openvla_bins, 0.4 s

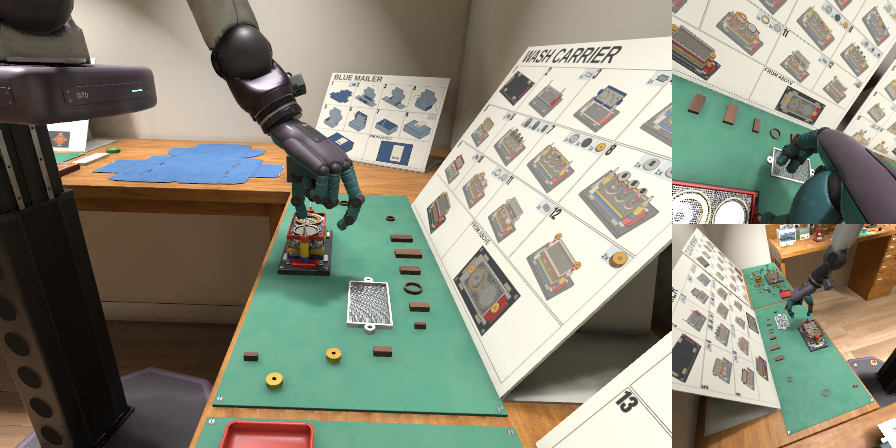R -18 -14 555, -3 92 40, 92 18 -34, 52, tips 15 13 124, 24 81 125, 6 80 125, -10 40 66, -22 39 59. Base. Camera 1186, 3 -92 -39

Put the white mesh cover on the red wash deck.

157 162 101 129 95 113 125 128 131 128 128 127 128 128 127 128 128 128 128 128 129 128 128 128 128
